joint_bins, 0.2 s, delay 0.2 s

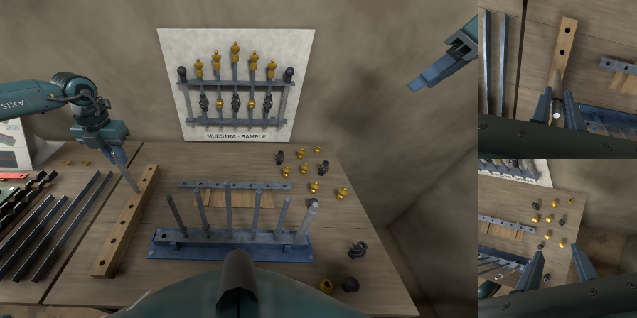R joints 130 68 -104 91 -74 88 0, 491 -377 419, 37 18 -91, 42 -91 0, 44. L joints 104 56 -111 87 -82 81 28, 506 350 191, 1 0 -100, -3 -100 0, 19. Torso joints 430. Base. Head 0 43. Camera 113 0 563, 73 0 -69, 0 -100 0

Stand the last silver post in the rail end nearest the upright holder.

128 128 128 128 128 128 128 102 139 131 134 139 132 142 137 1 128 128 128 128 128 128
